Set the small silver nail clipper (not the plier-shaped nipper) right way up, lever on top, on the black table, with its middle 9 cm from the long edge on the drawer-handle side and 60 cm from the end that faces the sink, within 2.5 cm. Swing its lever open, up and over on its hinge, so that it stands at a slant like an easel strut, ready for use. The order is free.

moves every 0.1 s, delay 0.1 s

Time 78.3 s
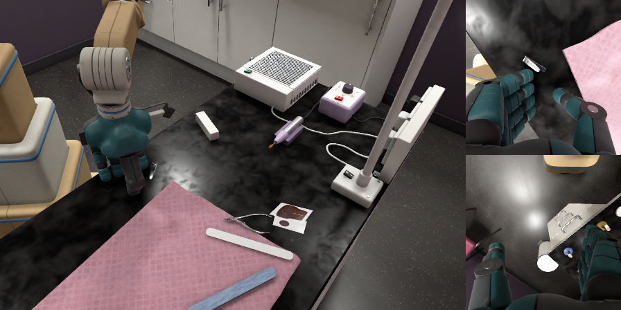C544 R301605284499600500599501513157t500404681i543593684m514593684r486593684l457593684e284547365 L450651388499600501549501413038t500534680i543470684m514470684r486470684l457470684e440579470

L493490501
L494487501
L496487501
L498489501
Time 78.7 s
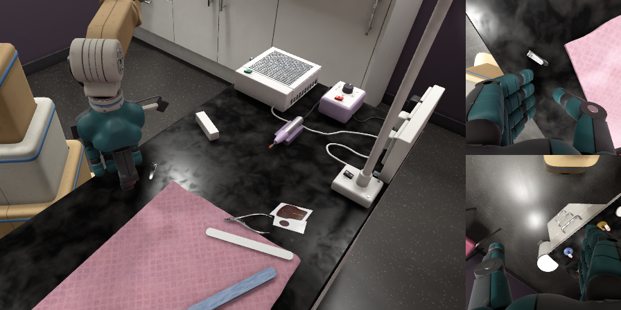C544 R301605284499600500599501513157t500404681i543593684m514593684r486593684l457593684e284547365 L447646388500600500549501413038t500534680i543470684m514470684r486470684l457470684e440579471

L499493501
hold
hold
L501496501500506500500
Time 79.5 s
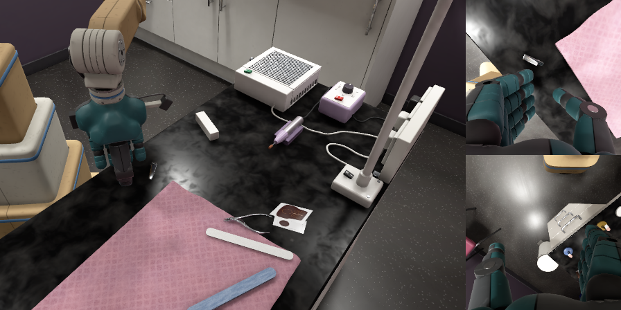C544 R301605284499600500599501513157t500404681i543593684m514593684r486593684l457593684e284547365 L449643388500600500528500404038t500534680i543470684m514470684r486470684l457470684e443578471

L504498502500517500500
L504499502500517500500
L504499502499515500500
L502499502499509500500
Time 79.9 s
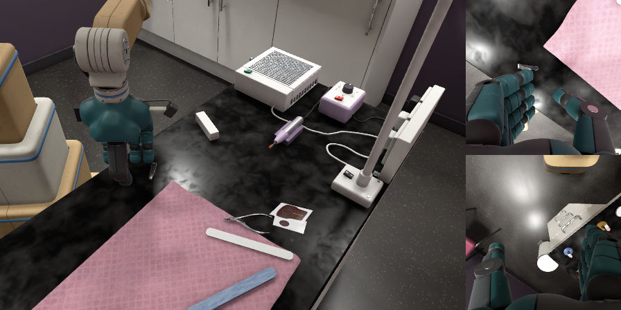C544 R301605284499600500599501513157t500404681i543593684m514593684r486593684l457593684e284547365 L451643389500600500504500400038t500534680i543470684m514470684r486470684l457470684e445576472

hold
hold
hold
L498499501
L498501501
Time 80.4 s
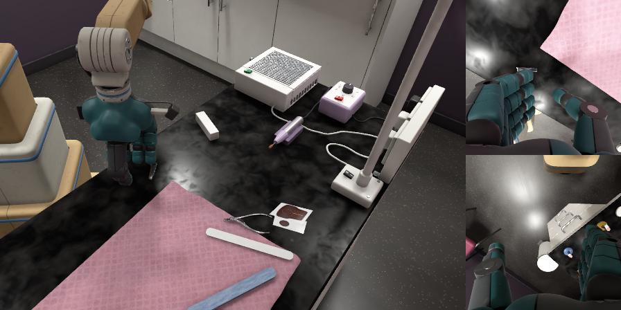C544 R301605284499600500599501513157t500404681i543593684m514593684r486593684l457593684e284547365 L451643389500600499501499400038t500534680i543470684m514470684r486470684l457470684e445576472

L499501501
L499501501
L499500501
L499500500
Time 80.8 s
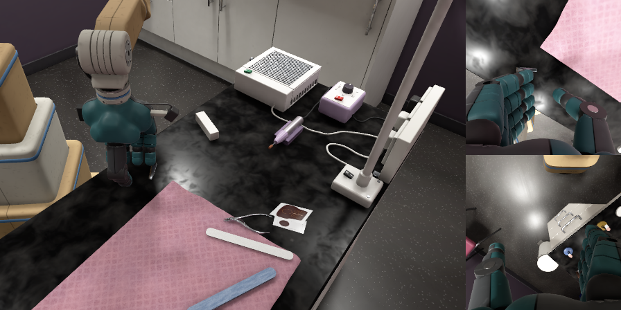C544 R301605284499600500599501513157t500404681i543593684m514593684r486593684l457593684e284547365 L451645389500600499501499400038t500534680i543470684m514470684r486470684l457470684e444577472

L499500500
L499500500
L499500500
hold
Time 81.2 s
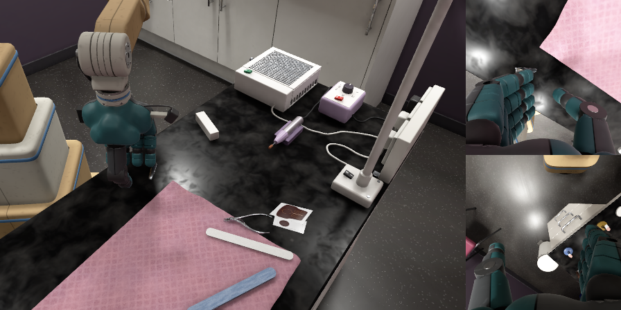C544 R301605284499600500599501513157t500404681i543593684m514593684r486593684l457593684e284547365 L451645389500600499501499400038t500534680i543470684m514470684r486470684l457470684e444577472

L499499500
L499499500
L499500500
hold
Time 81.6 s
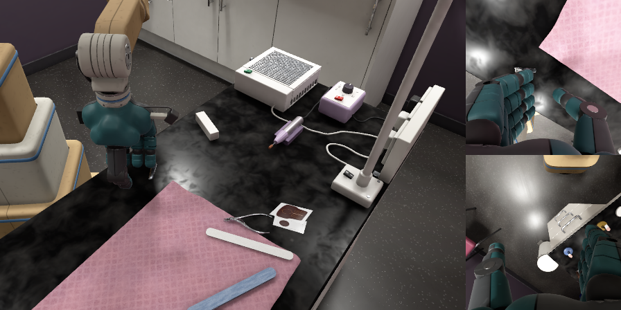C544 R301605284499600500599501513157t500404681i543593684m514593684r486593684l457593684e284547365 L451646388500600499501499400038t500534680i543470684m514470684r486470684l457470684e443577472

hold
hold
L499497500
L499494500t500503500i500497500m500497500r500497500l500497500
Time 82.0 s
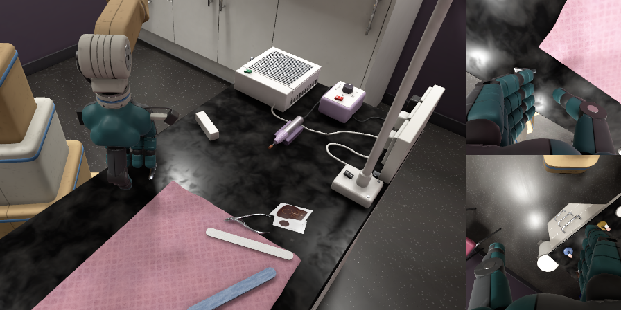C544 R301605284499600500599501513157t500404681i543593684m514593684r486593684l457593684e284547365 L451646388500600499501499400038t500534680i543470684m514470684r486470684l457470684e443577471

L499490501t500508500i500490500m500491500r500491500l500491500
L499487501t500514500i500485500m500486500r500486500l500486500
L500482501t500514500i500486500m500487500r500487500l500487500
L500475501i500491500m500491500r500491500l500491500
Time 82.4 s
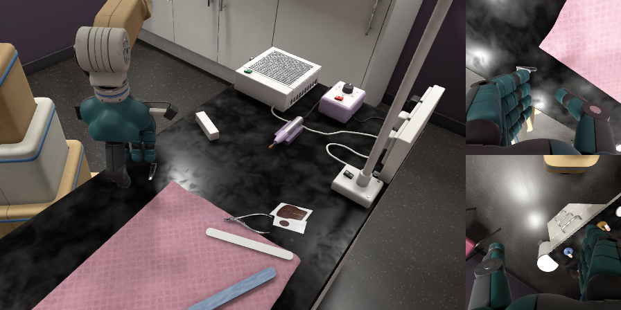C544 R301605284499600500599501513157t500404681i543593684m514593684r486593684l457593684e284547365 L451641388500600499501499400059t500543680i543458684m514458684r486458684l457458684e446576472

L499467501
L499462501
L499460501
L499461501
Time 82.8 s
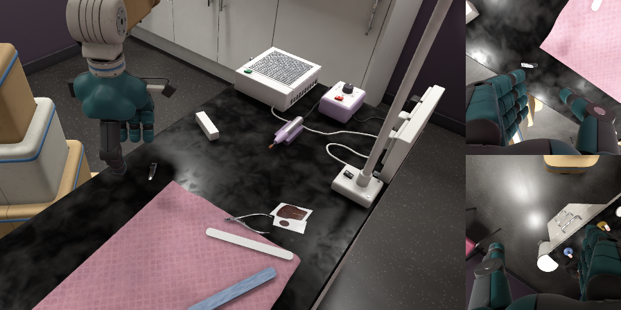C544 R301605284499600501599501513157t500404681i543593684m514593684r486593684l457593684e284547365 L451626388500600499501499400068t500548680i543454684m514454684r486454684l457454684e455570471

L499465501501500500500
L499472501
L499484501
hold
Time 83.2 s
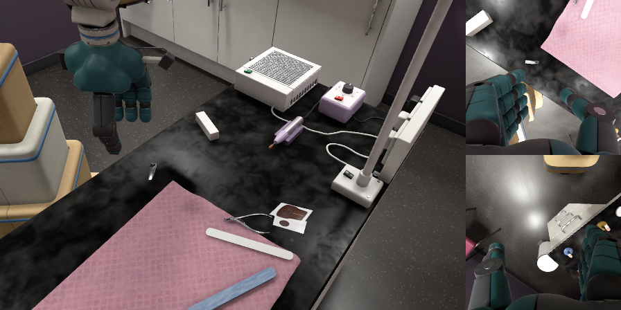C544 R301605284499600501599501513157t500404681i543593684m514593684r486593684l457593684e284547365 L451615388500600499501499400069t500549680i543454684m514454684r486454684l457454684e462564470

L500498501
hold
hold
hold
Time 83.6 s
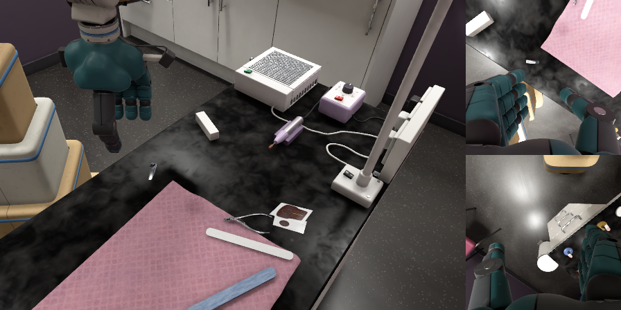C544 R301605284499600500599501513157t500404681i543593684m514593684r486593684l457593684e284547365 L451615388500600500501500400069t500549680i543454684m514454684r486454684l457454684e463563469

hold
hold
hold
hold
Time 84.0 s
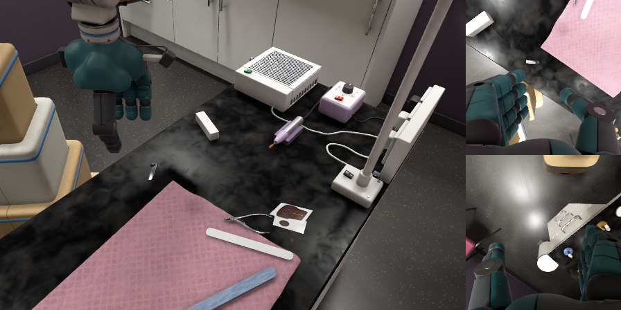C544 R301605284499600500599501513157t500404681i543593684m514593684r486593684l457593684e284547365 L451615388500600500501500400069t500549680i543454684m514454684r486454684l457454684e463563469

hold
hold
hold
hold
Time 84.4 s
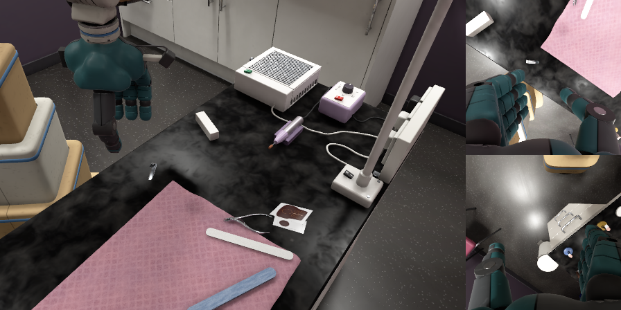C544 R301605284499600500599501513157t500404681i543593684m514593684r486593684l457593684e284547365 L451615388500600500501500400069t500549680i543454684m514454684r486454684l457454684e463563469

done
